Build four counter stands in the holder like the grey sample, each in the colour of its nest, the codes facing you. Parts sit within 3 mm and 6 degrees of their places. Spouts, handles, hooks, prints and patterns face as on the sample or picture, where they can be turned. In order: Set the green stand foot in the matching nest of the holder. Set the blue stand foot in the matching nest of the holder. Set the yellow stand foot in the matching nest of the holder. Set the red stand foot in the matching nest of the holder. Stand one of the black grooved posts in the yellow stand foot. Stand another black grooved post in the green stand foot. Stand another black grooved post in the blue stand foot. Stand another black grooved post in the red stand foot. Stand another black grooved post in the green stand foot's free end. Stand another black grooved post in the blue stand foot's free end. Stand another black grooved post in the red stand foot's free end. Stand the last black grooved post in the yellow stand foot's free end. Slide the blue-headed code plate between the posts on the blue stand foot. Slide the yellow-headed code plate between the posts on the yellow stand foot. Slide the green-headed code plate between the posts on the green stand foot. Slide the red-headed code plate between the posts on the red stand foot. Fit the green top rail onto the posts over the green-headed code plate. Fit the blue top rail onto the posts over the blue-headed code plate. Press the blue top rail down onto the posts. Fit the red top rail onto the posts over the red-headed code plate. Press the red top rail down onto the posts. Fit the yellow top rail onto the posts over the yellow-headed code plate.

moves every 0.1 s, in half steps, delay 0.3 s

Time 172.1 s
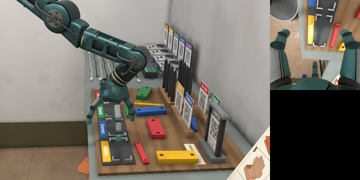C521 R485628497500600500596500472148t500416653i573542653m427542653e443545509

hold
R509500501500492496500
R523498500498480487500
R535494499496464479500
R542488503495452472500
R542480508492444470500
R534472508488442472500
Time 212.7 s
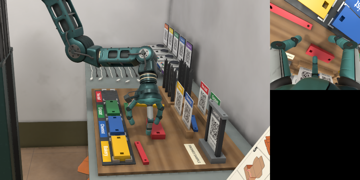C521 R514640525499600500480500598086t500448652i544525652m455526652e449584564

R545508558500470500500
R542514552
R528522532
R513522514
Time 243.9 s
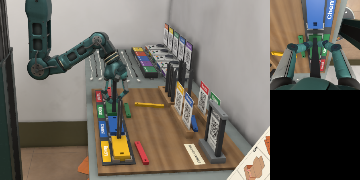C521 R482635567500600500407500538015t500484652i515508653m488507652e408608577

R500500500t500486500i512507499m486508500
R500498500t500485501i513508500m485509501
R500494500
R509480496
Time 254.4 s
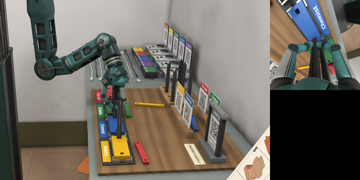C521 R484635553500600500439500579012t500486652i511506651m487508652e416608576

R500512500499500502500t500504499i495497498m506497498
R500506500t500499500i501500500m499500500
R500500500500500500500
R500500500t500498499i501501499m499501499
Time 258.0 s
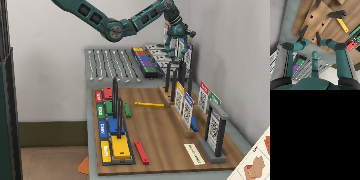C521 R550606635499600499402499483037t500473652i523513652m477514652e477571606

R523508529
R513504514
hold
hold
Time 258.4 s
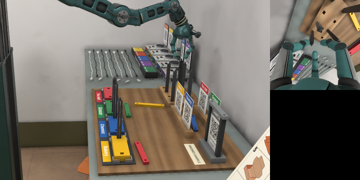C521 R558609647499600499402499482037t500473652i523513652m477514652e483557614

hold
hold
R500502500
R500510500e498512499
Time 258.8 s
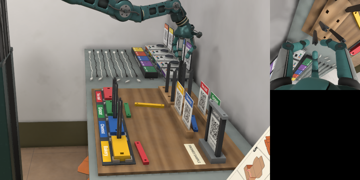C521 R559609649500600500402500482037t500473652i523513652m477514652e484553615

R500524500e500526500
R500538500e500540500
R500546500e500546500
R500556500e498546499
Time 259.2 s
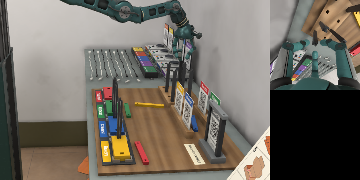C521 R559611649500600500402500482037t500473652i523513652m477514652e484554615

R500552500e500544500
R500546500e500544500
R500544500e500544500
R500542500e500544500
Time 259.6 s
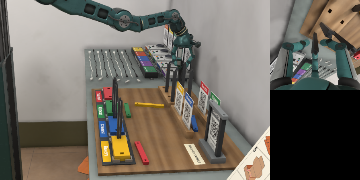C521 R559622649500600500402500482037t500473652i523513652m477514652e484563615

R500538500e500544500
R500528500e500542500
R500514500
hold
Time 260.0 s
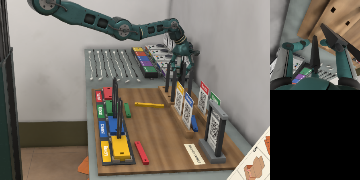C521 R559631649500600500402500482037t500473652i523513652m477514652e484573615

hold
hold
hold
R501506498t500502500i499499500m501499500
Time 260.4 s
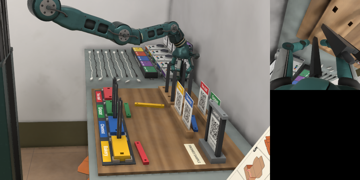C521 R559634649500600500402500482037t500473652i523513652m477514652e484578615

R501510498t500505500i496498500m504498500
R498510499t500505500
R498508499t500507500i494497500m506497500
R500506500t500510500i491495500m509495500
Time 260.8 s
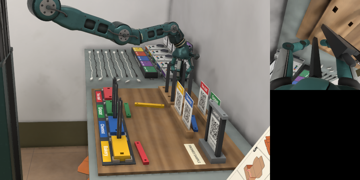C521 R560635649500600500402500482036t500474652i522513652m477513652e484578615

R500506500t500503499i497498499m503498499
Rt500508496i490494495m510494495
Rt500504500i497498500m501500500
Rt500503500i496498499m504497499
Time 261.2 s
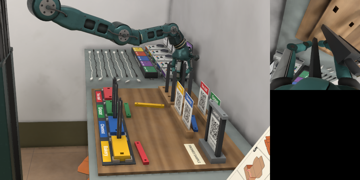C521 R559636649500600500402500482018t500484653i515509653m484509653e484578615

Rt500507497i489494494m512493494
R500506500500500500500t500513493i481489488m520489488
Rt500513493i481489488m520489488
Rt500512493
hold
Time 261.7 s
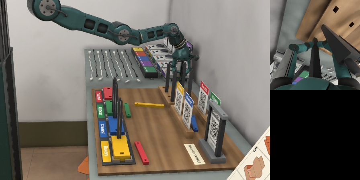C521 R559636649500600500402500482014t500486652i513508652m486508652e484578615

R498504499
R498496499e498496499
R498482499m519490488e500480500
R500464500e500464500
R498448499e500458500
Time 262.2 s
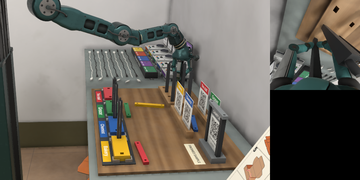C521 R560636649500600500402500482012t500488651i513507651m487508652e484578615

R498444499e500456500
R500452500e500456500
R500460500e500460500
R500462500e500460500
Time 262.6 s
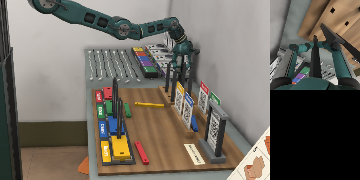C521 R559627649500600500402500482012t500488651i513507651m487508651e484572615

R500460500e500458500
R500460500e500458500
R500464500t500511494i481490488m519491488e500460500
R500476500i481490488m519491488e500464500
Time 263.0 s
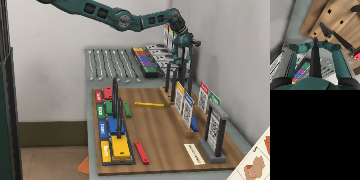C521 R559618649500600500402500482012t500488651i513507651m487508651e484563615

Ri481491488m519491488e500480500
Ri481491488m519491488
Ri481491488m519491488
Ri481491488m519491488
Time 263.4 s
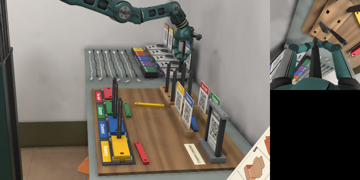C521 R559611649500600500402500482012t500488651i513507651m487508651e484554615

Ri481491488m519491488
R493498500i481491488m519491488
R476498502i481491488m519491488
R457498503i481491488m519491488
R443500499i481491488m519491488
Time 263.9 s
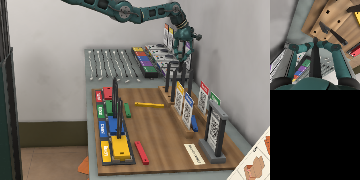C521 R559612649500600500402500482012t500488651i513507651m487508651e484554615

R432502493i481491488m519491488
R423504486500502500500i480491488m519491488
R418504474i480491488m519492488
R415508460499502502500i480491488m519492488
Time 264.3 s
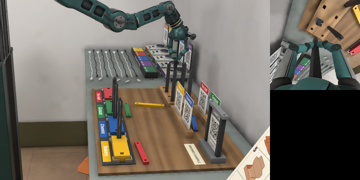C521 R551612649500600500402501482012t500488651i513507651m487508651e477566614

R412512449499502502500i480491488m519492489
R410516437499502502500i480491488m519492489
R407518428499502502500i480491488m520492489
R404520426501504503500i480491488m520492489
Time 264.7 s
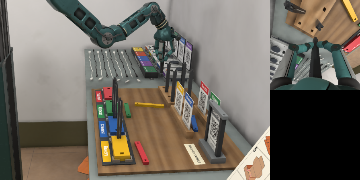C521 R534613644501600500401501483012t500488651i513507651m487508651e465583609

R403520428i480491488m520492489
R404522431i480491488m520492488
R403526435i480492488m520492488
R401528439i480492488m520492488
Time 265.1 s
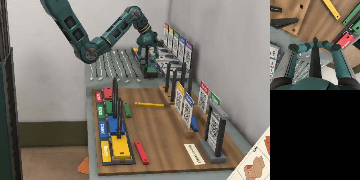C521 R513617629501600501401501485012t500488651i513507651m487508651e449597598

R406526443i480492488m520492488
R418524453i480492487m520492488
R438522464i480492487m520492488
R462524478i480492488m520492488
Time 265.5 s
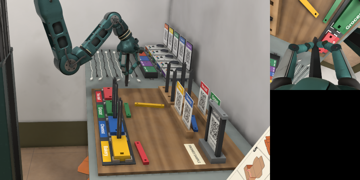C521 R491622615501600501401501486012t500488651i513507651m487508651e429606586

R483522490i480492488m520492488
R495514497i480492488m520492488
Ri480492488m520493488
R500500500i480492488m520493488
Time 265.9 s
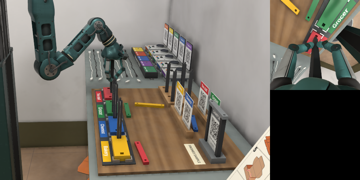C521 R477627607501600501401501486012t500488651i513507651m487508651e413608577

Ri480492488m520493488
Ri480492488m520493488
Ri480492488m520493488
R500500500i480492488m520493488
R500504500498502499500i480492488m520493488
R502506501i480492488m520493488
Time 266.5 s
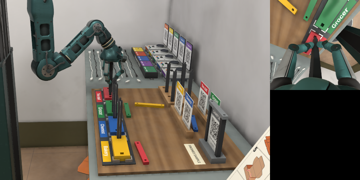C521 R476629606500600501401500486012t500488651i513507651m487508651e412608576

R502508501i480493488m520493488
R500508500i480493488m521493488
R500506500i480493488m521493488
R500506500i479493488m521493489
R500506500i479493488m521493489
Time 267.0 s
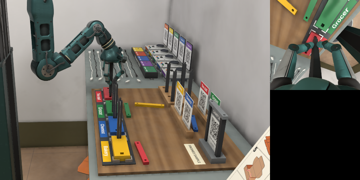C521 R477630607501600500401500486012t500488651i513507651m487508651e411608576

R500506500i479493487m521493488
R500506500i479493488m521493488
R500506500t500510495i479493488m521493488
Ri479493488m521493488
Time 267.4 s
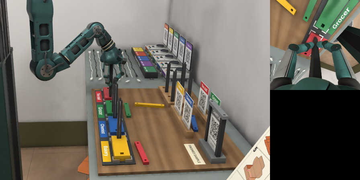C521 R477631607501600500401501486012t500488651i513507651m487508652e410608575

Ri479493488m521493488
Ri479493488m521493488
Ri479493488m521493488
R500506500i479493488m521493488
R500512500i479493488m521493488
R500518500i479493488m521493488
R498522499499500502500i479493488m521493488
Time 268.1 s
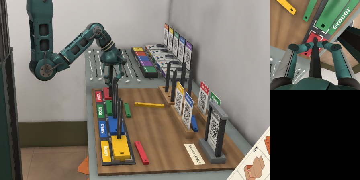C521 R477632607501600500401501487012t500488651i513507651m487508651e410608575

R498524499i479493488m521494488
R501526498i479493488m521494488
R501528498498500503500i479493488m521494488
R498528499i479493488m521494488
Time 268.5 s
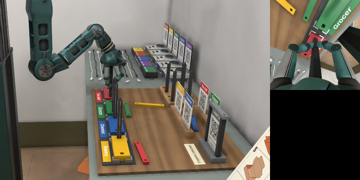C521 R477633607501600500401501487012t500488651i513507651m487508651e409608575

R498532499t500511494i482490489m518490489
hold
R498532499497500505500
hold
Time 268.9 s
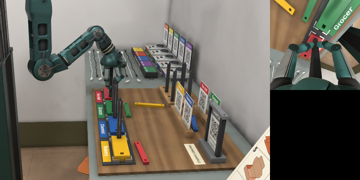C521 R477635607501600500401501486011t500488651i513507651m487508651e409607574

hold
R498522499498500503500t500507496i488493493m512493493
R498512499499500502500t500502499i497498499m503498499
R501506498t500499500i501500500m499500500
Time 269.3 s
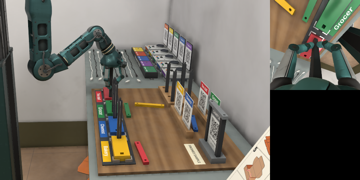C521 R477635607501600500401501486011t500488650i513507651m487508651e409608574

R501500498t500499500i501501500
R498500499t500498500i501501500m499501500
R498500499500500500500t500498500i502501500m499501500
Rt500491500i506504500m494503500
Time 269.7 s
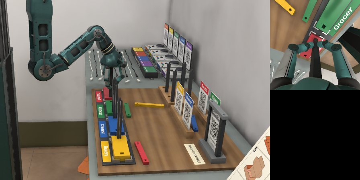C521 R477635607500600500401500486015t500487651i514508652m485509652e409608574

R500500500t500486501i511506500m488507500
R500498500t500483501i513508500m487508500
R503494502t500488501i510506501
R514480504
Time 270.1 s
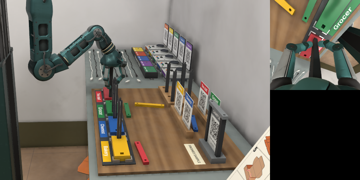C521 R477634606500600500401500486024t500481651i518510652m482511652e409608574

R531462506
R559444513t500499500
R583432520t500502500i498499500m502499500
R596430525501506498500t500504500i496497500m503498500
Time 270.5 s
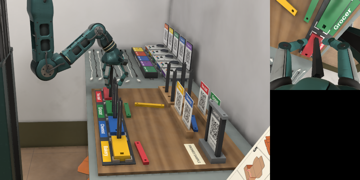C521 R479631607500600499401500486051t500466652i529517652m470517652e411608576

R601432528502510497500t500504500
R605438530501516494500t500504500i496497500m503498500
R605444530502520492500t500504500m503498500
R607450534503522490500m503498500
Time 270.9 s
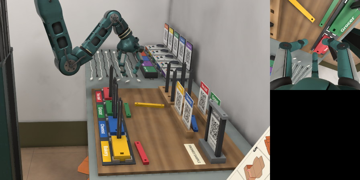C521 R497617611501600500401501489047t500469652i527516653m472516652e432605587

R611458536505524491500i497498499
R613472540505524491500t500506498i491495497m507496498
R615486541505524491500t500501500i499500500m500500501
R609502539505520491500t500499501i502501501m500500501
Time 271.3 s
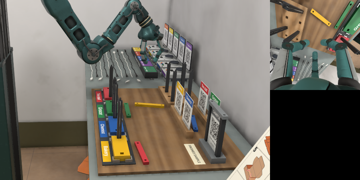C521 R521605618506600501400506504039t500473652i524514652m475514652e454595597

R599516536505514491500
R585534533502508492500
R573550530500506496500t500499500
R556570527
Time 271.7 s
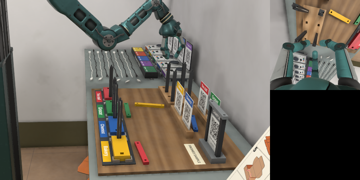C521 R545603627511599503403510521035t500474652i522512652m477513652e469582604

R541588521
R520600514
R504596509
R495578504
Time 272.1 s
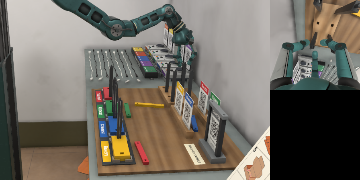C521 R560615633512599503404511524037t500473653i523513652m477513653e477571607

R495552501
R496526502501498498500
hold
R500502500
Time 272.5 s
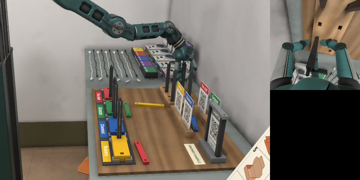C521 R561632634513599503404512524037t500473653i523513652m477513653e478569608

hold
hold
R500504500t500503500i498499500m503498500
R499508502t500505500i496497500m505497500
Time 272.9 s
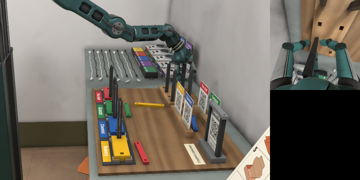C521 R561635635513599504404512524037t500473653i523513652m477513653e478569608

R499508502500502500500t500505500
R500508500t500507500i494496500m506496500
R502506501t500511500i491495500
R500504500t500505500i495497500m505497500
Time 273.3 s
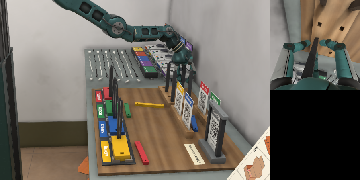C521 R561636635513599504404512524031t500476653i520512653m480512653e478569608

Rt500506500i495497500m505497500
Rt500503499i498499499m501499499
Rt500509496i490494495m508496495
R500502500t500514493i483490490m514492491
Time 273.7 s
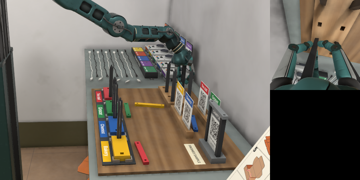C521 R561636635514599504404512524017t500484653i515509653m485508653e478568609

R500488500t500516491i481489488m516491490
R500472500t500517491i480488487m516491490
R500458500502500497500t500512494i486492492m510494495
R498446499503506495500
R498426499509522492500i485491491m510494494
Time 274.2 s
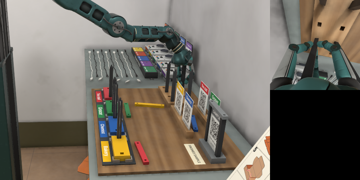C521 R561636635514599504404512524013t500485653i513508653m488507651e478569609

R498406499516536488500t500513494
R497408498520550486500t500514493i484490491m511493493
R493420496525558484500t500515492i483489489m513492492
R488436493531558483500t500517491i481488488m515491491
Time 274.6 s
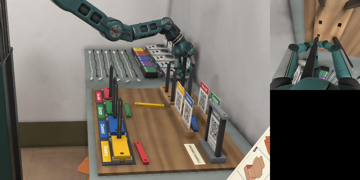C521 R561624635518598506406515532013t500485653i513508653m488507651e475573608

R483450490533556482500t500518490i480487487m515491490
R475460488536554481500i480487487m515491490
R470470485538552482500i480487487
R469482482542550483500
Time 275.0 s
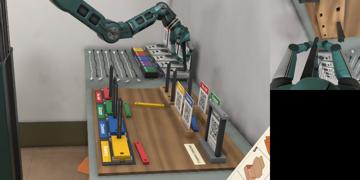C521 R560606634534593514429515569012t500485653i513508652m489507651e472576609

R467490481546546480500
R466498483548544484500
R464502482551542488500i480487487
R465506480552540490500i480487487m514491491
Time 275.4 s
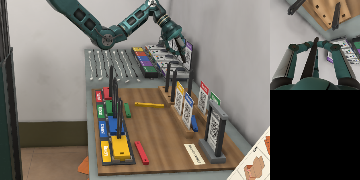C521 R554598631554581523463499593012t500485653i513508652m489506651e466583606

R465510480555540492500t500513493i486490491m508494495
R466512483558538496500i486490491m508494495
R464514482557536501500i486490491m508494495
R465514480558532503500i486490491m509494495
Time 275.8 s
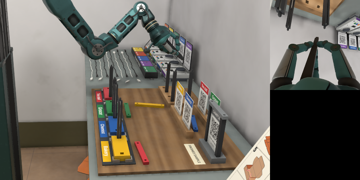C521 R547598628571564530492465593012t500485653i513508652m489506651e457592601

R465516480560530504500i486490491m509494495
R464516482561530510500i486489491m509494495
R464514482559530513500t500514493i485489491m510493495
R465514480559528518500t500516492i483488489m511492493
